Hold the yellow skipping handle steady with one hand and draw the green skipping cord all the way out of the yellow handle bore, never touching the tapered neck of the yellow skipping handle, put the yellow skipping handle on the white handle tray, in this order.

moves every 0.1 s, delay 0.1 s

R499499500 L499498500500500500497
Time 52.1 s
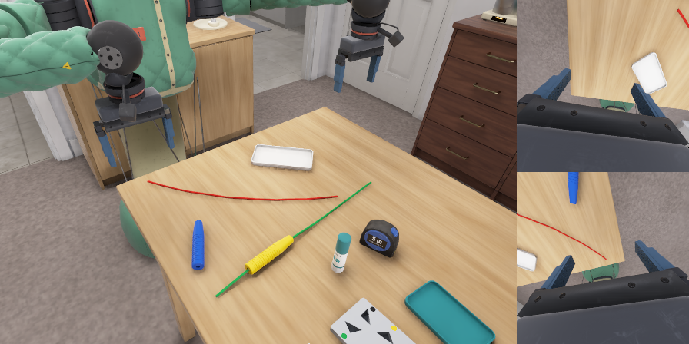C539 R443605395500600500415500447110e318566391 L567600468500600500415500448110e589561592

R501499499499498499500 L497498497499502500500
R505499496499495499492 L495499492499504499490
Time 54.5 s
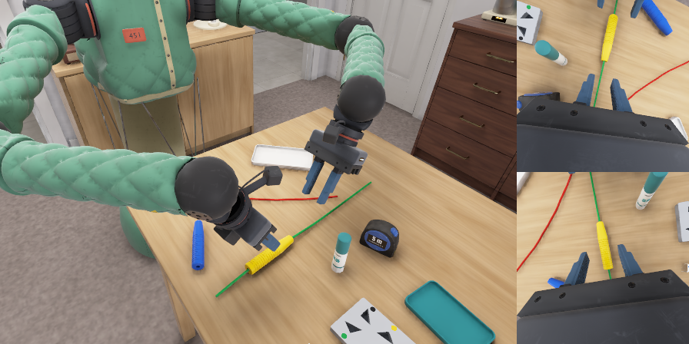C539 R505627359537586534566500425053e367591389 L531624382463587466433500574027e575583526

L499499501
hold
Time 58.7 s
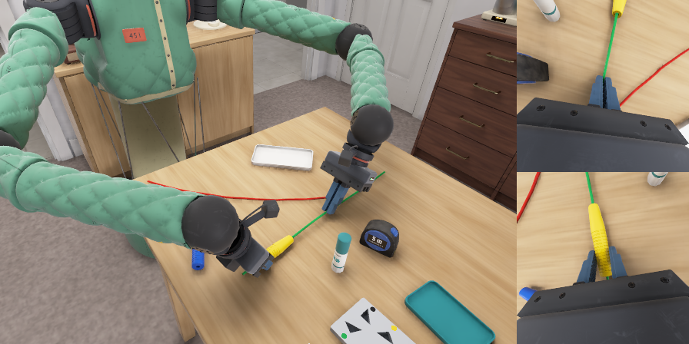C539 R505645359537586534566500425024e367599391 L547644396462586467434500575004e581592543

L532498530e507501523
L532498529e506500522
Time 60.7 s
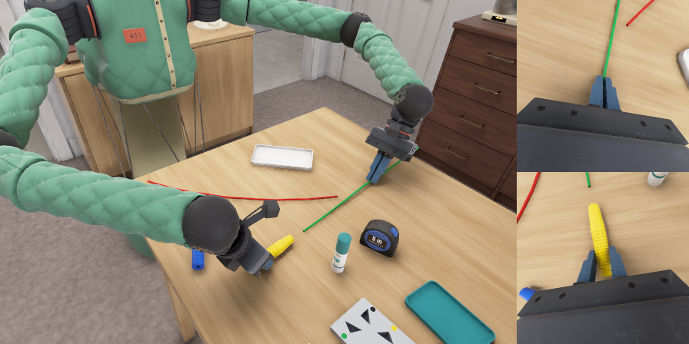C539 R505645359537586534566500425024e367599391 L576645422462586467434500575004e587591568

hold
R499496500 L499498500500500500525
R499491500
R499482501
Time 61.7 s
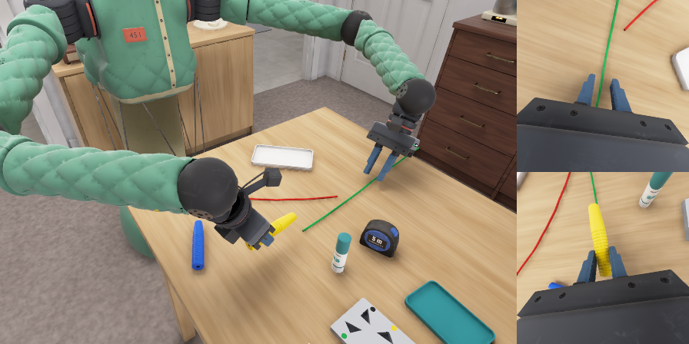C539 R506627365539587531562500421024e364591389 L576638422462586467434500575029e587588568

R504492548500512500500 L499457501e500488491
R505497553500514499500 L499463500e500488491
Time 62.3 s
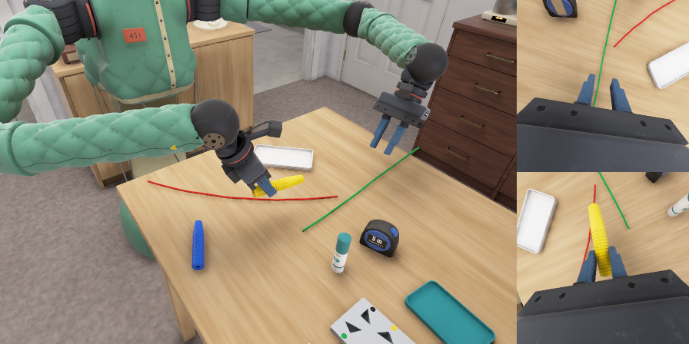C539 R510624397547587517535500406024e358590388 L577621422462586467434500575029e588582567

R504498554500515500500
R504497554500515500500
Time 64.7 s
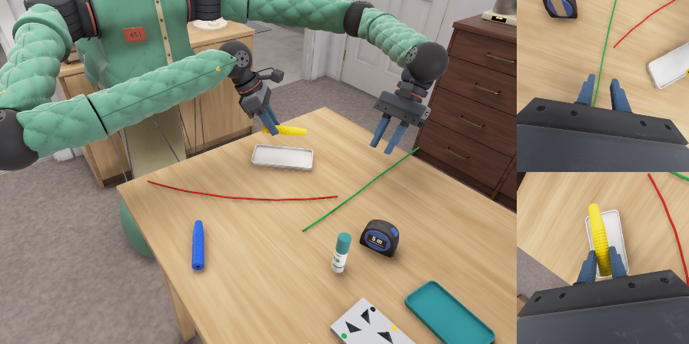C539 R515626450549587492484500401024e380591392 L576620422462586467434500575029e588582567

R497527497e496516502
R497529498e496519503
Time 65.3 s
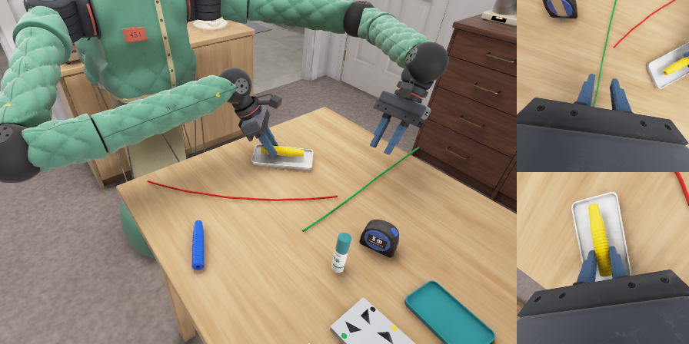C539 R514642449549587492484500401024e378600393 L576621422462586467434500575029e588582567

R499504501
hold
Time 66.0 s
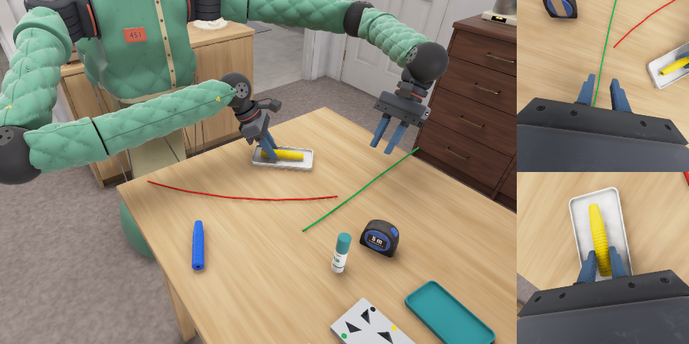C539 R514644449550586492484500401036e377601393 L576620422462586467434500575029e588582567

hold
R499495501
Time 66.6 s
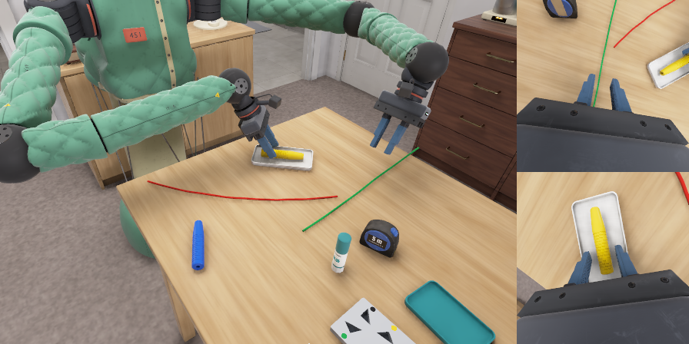C539 R514638449549587492484500401044e378596392 L576621422462586467434500575029e588582567

R499457501e506476497
R499462500
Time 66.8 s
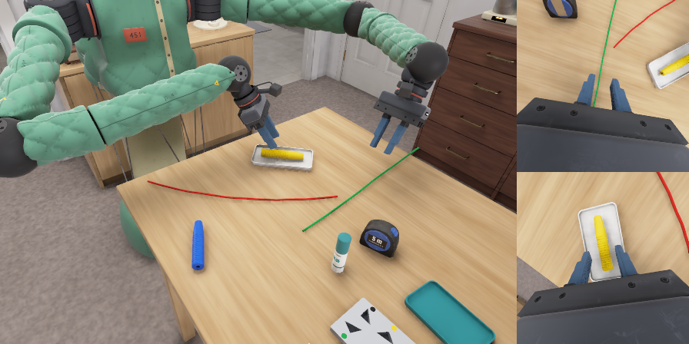C539 R514629449549587492484500401044e379590391 L576620422462586467434500575029e588582567

R499473500
R499485500
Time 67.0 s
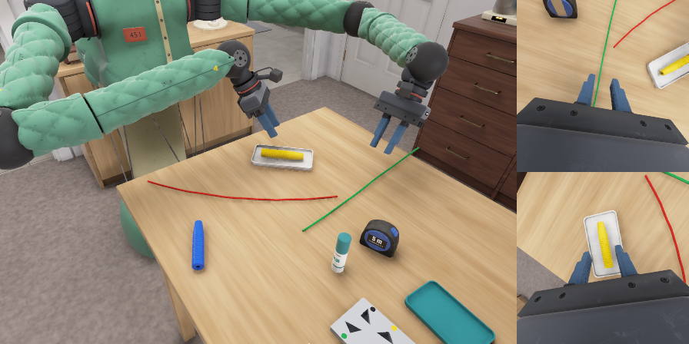C539 R514621449549587492484500401044e379587391 L576620422462586467434500575029e588582567

R499494500
hold
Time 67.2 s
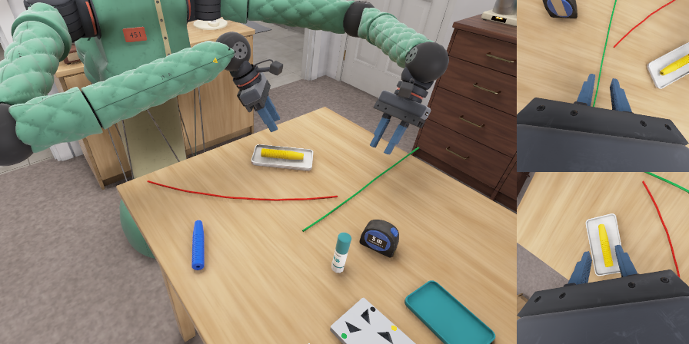C539 R514619449549587492484500401044e380587391 L576621422462586467434500575029e588582567

hold
R499498501
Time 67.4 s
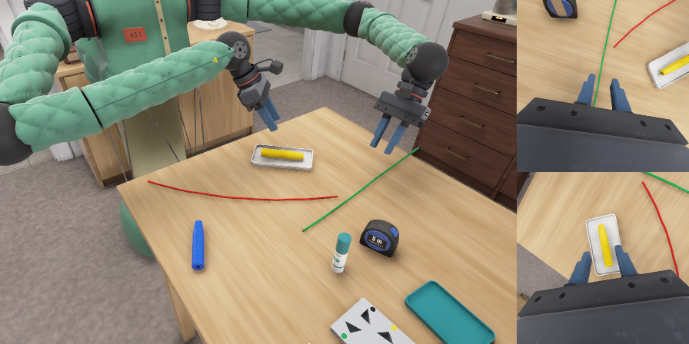C539 R514619449549587492484500401044e380587391 L576621422462586467434500575029e588582567

hold
hold
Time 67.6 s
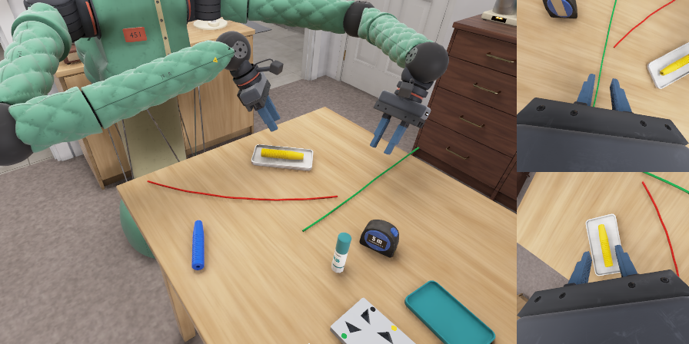C539 R514619449549587492484500401044e380586391 L576620422462586467434500575029e588582567

hold
hold
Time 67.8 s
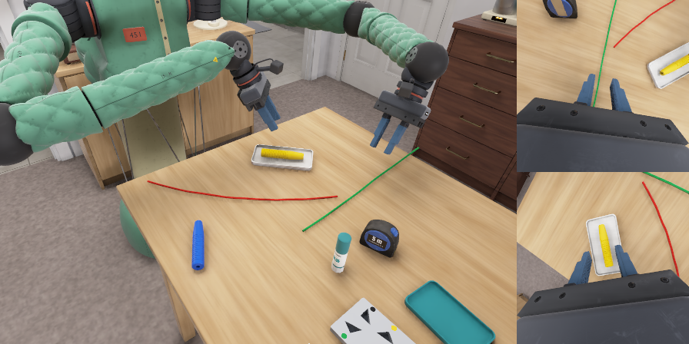C539 R515619449549587492484500401044e380586391 L576620422462586467434500575029e588582567

R499498501
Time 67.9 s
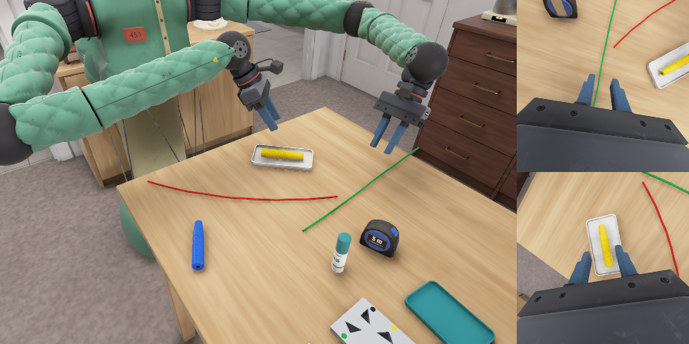C539 R515619449549587492484500401044e380586391 L576620422462586467434500575029e588582567

done
